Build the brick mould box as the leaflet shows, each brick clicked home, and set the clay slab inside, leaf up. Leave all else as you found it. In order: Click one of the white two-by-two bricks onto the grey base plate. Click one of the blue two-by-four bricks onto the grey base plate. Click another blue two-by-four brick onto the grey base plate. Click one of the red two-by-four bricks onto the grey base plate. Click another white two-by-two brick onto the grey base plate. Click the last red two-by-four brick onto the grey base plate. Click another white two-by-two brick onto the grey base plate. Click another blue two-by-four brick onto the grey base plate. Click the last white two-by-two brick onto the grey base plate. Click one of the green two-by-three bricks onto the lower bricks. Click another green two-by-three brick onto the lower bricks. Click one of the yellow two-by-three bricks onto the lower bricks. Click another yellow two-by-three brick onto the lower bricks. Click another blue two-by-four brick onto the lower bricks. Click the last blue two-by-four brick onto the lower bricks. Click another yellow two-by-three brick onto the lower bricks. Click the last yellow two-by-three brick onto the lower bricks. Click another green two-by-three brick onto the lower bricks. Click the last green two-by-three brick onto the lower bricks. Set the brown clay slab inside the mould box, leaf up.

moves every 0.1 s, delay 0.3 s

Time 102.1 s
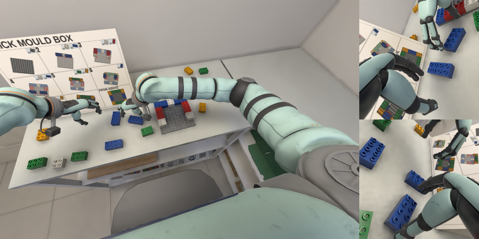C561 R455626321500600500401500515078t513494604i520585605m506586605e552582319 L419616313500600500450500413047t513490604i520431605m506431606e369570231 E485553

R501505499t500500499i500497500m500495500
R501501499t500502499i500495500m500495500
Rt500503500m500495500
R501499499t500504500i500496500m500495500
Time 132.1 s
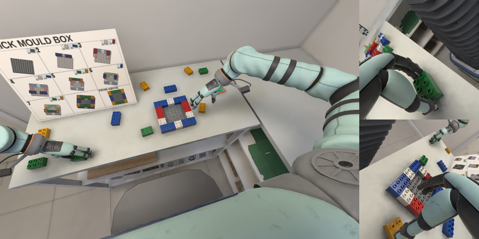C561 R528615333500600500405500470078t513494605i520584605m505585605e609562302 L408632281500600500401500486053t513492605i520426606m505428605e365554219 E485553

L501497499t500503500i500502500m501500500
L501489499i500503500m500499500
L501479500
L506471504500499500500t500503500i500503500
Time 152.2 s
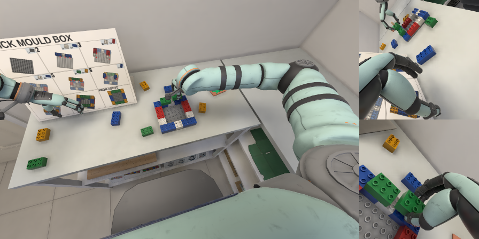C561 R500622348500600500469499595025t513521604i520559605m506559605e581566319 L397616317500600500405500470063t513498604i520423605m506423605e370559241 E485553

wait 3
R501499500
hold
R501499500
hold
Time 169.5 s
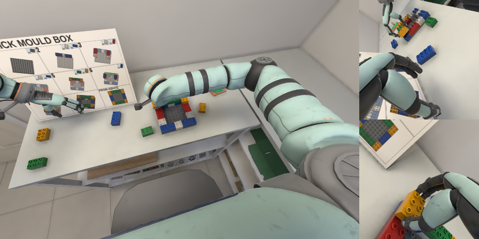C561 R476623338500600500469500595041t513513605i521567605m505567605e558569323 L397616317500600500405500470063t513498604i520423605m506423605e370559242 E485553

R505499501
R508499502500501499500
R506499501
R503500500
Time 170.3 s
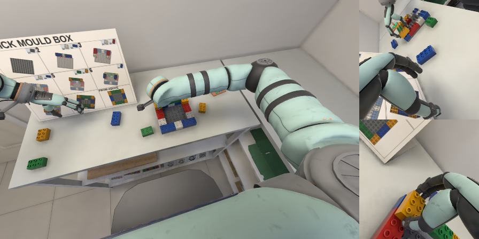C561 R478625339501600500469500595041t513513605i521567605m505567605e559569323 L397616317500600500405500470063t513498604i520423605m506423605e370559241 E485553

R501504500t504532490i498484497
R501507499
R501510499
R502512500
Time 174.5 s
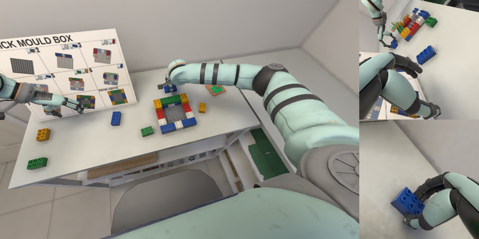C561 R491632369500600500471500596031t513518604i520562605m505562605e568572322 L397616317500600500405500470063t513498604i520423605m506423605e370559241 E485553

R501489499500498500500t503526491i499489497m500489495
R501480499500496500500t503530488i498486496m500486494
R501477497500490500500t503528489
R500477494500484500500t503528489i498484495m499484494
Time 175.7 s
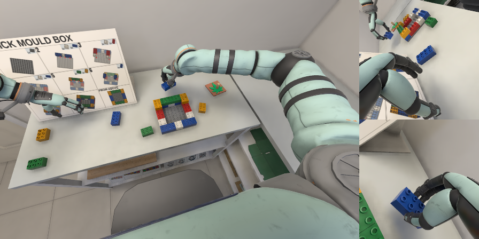C561 R490617361500600501434499575025t513521604i520559605m504559605e576562322 L397616317500600500405500470063t513498604i520423605m506423605e370559241 E485553

R499496490500492500500
R497494481500484501500
R498495478499481501500
R498497477499480500500
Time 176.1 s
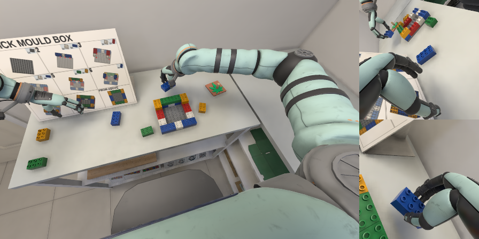C561 R490617360500600500431500572025t513521604i520559605m504559605e577561322 L397616317500600500405500470063t513498604i520423605m506423605e370559241 E485553

R497498477499480500500
R497498477499481501500
R497499478499481501500
R497499477499481500500
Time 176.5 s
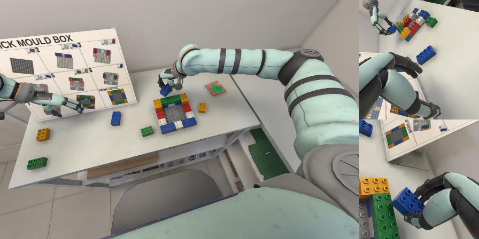C561 R488615351499600500414499551025t513521604i520559605m504559605e580560321 L397616317500600500405500470063t513498604i520423605m506423605e370559241 E485553

R497498477499481500500
R497498478499480501500
R496499478499480501500
R497499478499481500500
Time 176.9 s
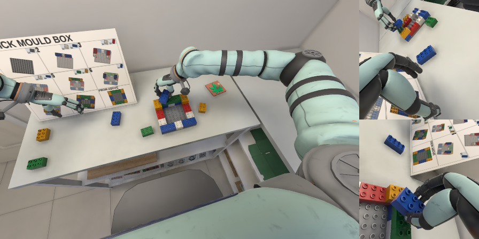C561 R486615341499600499403499524025t513521604i520559605m504559605e580560321 L397616317500600500405500470063t513498604i520423605m506423605e370559241 E485553

R497499478499481500500
R497501478500481500500t502529489m500485495
R497507482500483500500
R498513487499485500500
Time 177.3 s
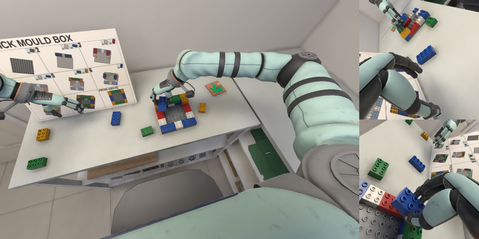C561 R485615331499600497400499494025t513521604i520559605m504559605e579562321 L397616317500600500405500470063t513498604i520423605m506423605e370559241 E485553

R500516493500491500500
R501516497500497500500
R501510499
R501502499
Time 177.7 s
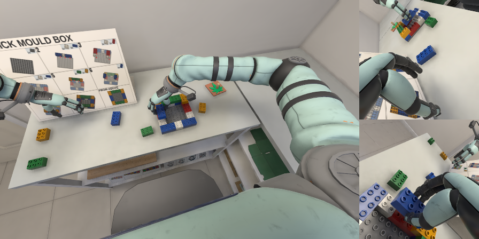C561 R483619324500600497405499468025t512521604i520559605m505559605e576566321 L397616317500600500405500470063t513498604i520423605m506423605e370559241 E485553

hold
hold
R499499503501502500500
R497500507502504501500
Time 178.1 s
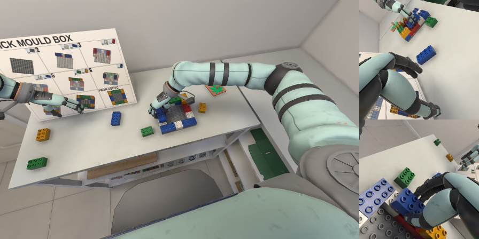C561 R483624323500600497406499465025t512521604i520559605m505559605e575569321 L397616317500600500405500470063t513498604i520423605m506423605e370559241 E485553

R498500505
R500500501
hold
R501500499
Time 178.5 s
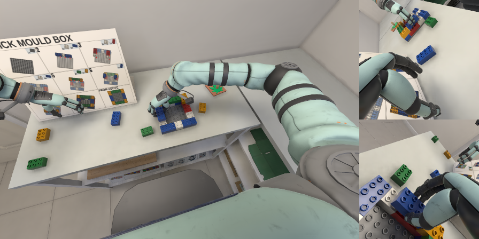C561 R482624325499600498405499468025t512521604i520559605m505559605e574570321 L397616317500600500405500470063t513498604i520423605m506423605e370559241 E485553

hold
R501500499
R501501499
R501502499
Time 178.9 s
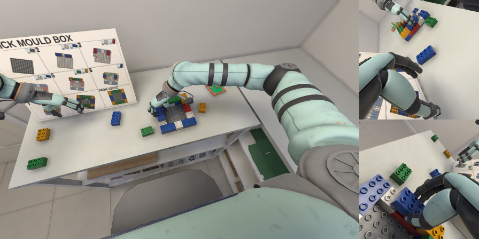C561 R482625326499600498405499468025t512521604i520559605m505559605e574570321 L397616317500600500405500470063t513498604i520423605m506423605e370559241 E485553

R501504499
R501507499
R501512500
R502515500
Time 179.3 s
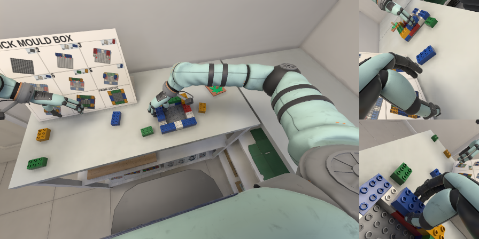C561 R482625326499600499405498468025t512521604i520559605m505559605e574570321 L397616317500600500405500470063t513498604i520423605m506423605e370559242 E485553

R502514500
hold
hold
R502504499
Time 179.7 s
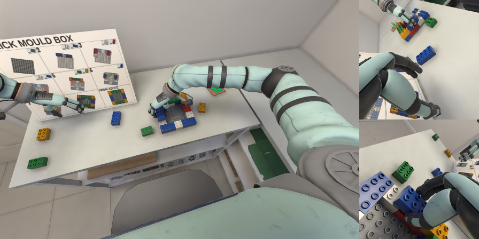C561 R482627326498600499405498468025t512521604i520559605m505559605e574572321 L397616318500600500405500470063t513498604i520423605m506423605e370560243 E485553

R502503499
R501500499
R501496499
R502494499
R501494499
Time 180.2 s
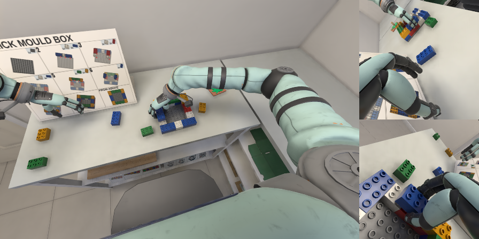C561 R482629326499600499405498468025t512521604i520559605m505559605e574573320 L397616318500600500405500470063t513498604i520423605m506423605e370560242 E485553

R501495499
hold
hold
hold
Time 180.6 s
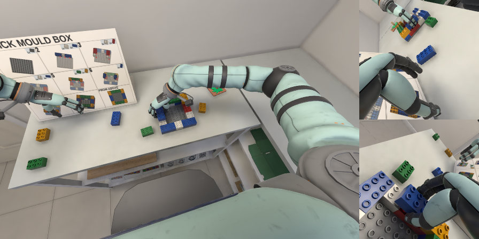C561 R482627325499600498405499468025t512521604i520559605m505559605e574571320 L397616317500600500405500470063t513498604i520423605m506423605e370559241 E485553

R501500499
R501501499500500501500
R501501499
R501501499
R501501499
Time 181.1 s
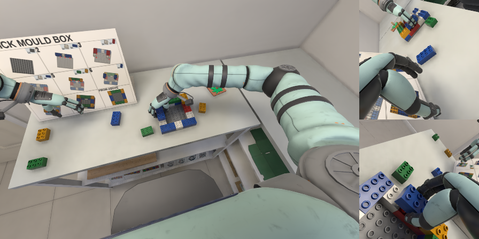C561 R482627326499600498405499468025t512521604i520559605m505559605e574571320 L397616317500600500405500470063t513498604i520423605m506423605e370559241 E485553

R501501499
hold
Rt503523493i498489497m500488496
Rt501508498i499496499m500496499
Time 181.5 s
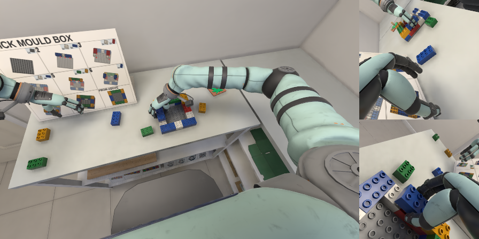C561 R482628326498600498405498468025t512521604i520559605m505559605e574572320 L397616317500600500405500470063t513498604i520423605m506423605e370559241 E485553

Rt500499500i500501500m500501500
Rt500499500
Rt500499500i500502500m500502500
Rt500498500i500502500m500502500
Rt500494500i500506500m500506500
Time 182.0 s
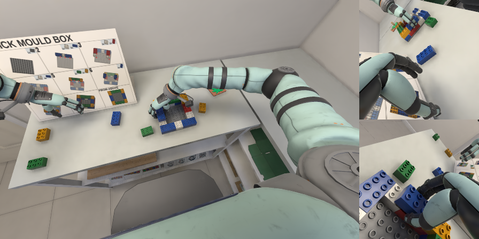C561 R482628325498600498405498468027t512520604i520560605m505559606e574572320 L397616317500600500405500470063t513498604i520423605m506423605e370559241 E485553

Rt500491500i500507500m500507500
Rt501494500i500504500m500504500
hold
hold
hold
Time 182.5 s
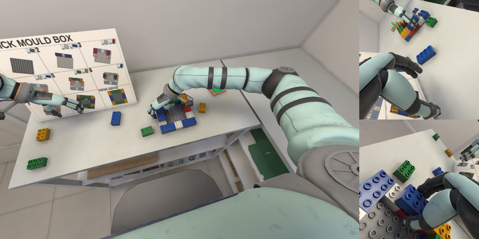C561 R482628325498600498405498468039t512514605i520566605m505566606e574572320 L397616317500600500405500470063t513498604i520423605m506423605e370559241 E485553

hold
R500497499
R500495500501501500500
R501494500
R501494499501500499500
R501493499
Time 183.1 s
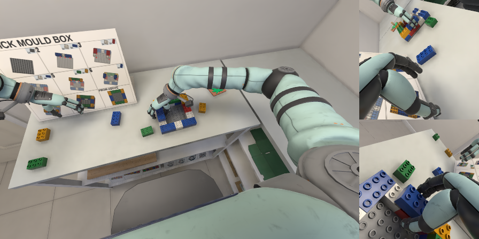C561 R482628325498600498405498468043t513511604i520567605m505567606e574572320 L397616317500600500405500470063t513498604i520423605m506423605e370559241 E485553

R501494499501500499500
R501496500
hold
hold
